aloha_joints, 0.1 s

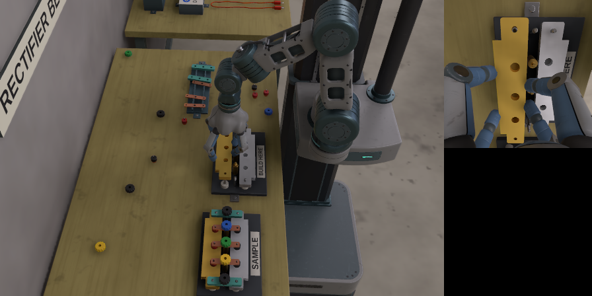R joints 13 85 3 131 -1 46 -144, 183 -316 74, 1 0 -100, 70 72 1, 62, tips 0 -55 157, 26 0 157, 0 26 157, -56 0 157. Torso joints 587. Base. Camera 1127 -303 1122, -67 -2 -75, -5 100 1
[0.230, 1.488, 0.056, 2.282, -0.009, 0.807, -2.509, 0.39, 0.000, -0.055, 0.157, 0.026, 0.000, 0.157, 0.000, 0.026, 0.157, -0.056, 0.000, 0.157, 0.587, 0.000, 0.000, 0.000]

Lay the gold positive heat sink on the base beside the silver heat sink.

[0.231, 1.486, 0.063, 2.282, -0.010, 0.798, -2.507, 0.30, 0.000, -0.030, 0.151, -0.009, 0.000, 0.136, 0.000, -0.008, 0.136, -0.017, 0.000, 0.146, 0.587, 0.000, 0.000, 0.000]
